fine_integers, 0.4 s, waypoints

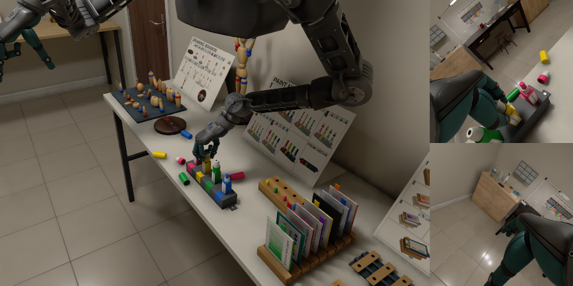R 511 -141 1302, 0 0 -100, 100 0 0, 96, tips 15 -12 123, 23 106 124, 6 106 125, -10 40 66. L 57 -15 911, 1 1 -100, -89 45 0, 18, tips 16 -30 124, 24 -63 125, 6 -63 125, -10 -40 63. Base. Camera 683 705 1585, -57 -62 -54, -74 67 1
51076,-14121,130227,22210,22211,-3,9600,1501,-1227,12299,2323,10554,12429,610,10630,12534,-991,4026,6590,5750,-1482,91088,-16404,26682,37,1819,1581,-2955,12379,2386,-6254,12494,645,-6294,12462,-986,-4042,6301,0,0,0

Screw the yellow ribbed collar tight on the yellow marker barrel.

51102,-14151,130274,22217,22205,-7,9600,1492,-1200,12307,2262,10562,12425,543,10631,12533,-986,4006,6599,5860,-1482,91112,-5252,30904,53,319,1617,-4442,11938,2290,-5564,12279,538,-5493,12265,-985,-4095,5837,-7,1,-5
